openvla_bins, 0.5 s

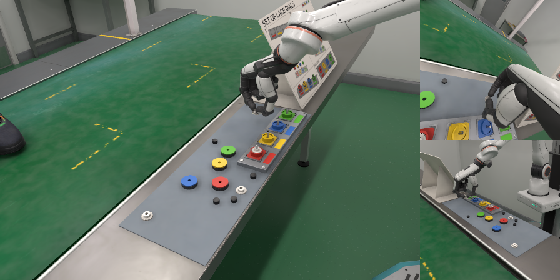R 133 -82 1029, 4 82 57, -51 -48 72, 0, tips 24 50 155, 26 80 157, 9 62 99, -14 58 88, -31 56 80. Camera 551, -6 -84 -55

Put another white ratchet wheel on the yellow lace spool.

142 163 71 126 85 99 0 128 128 128 128 128 128 128 128 128 128 128 128 128 128 128
